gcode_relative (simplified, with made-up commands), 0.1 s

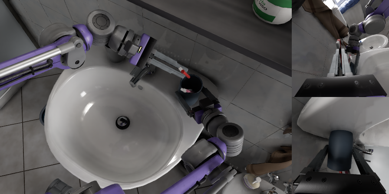R 635 -230 51, 53 73 -44, -81 59 1, 75. L 577 -207 242, 21 -90 -37, -88 -1 -48, 6. Camera 251 -310 798, 35 24 -91, 53 -85 -2

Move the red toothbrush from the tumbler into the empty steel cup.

T1 G91 G1 X0.0 Y0.0 Z0.0 A0.0 B0.0 C0.0 S80.0
T2 G91 G1 X-0.9 Y6.3 Z0.3 A0.1 B0.0 C0.5 S4.1
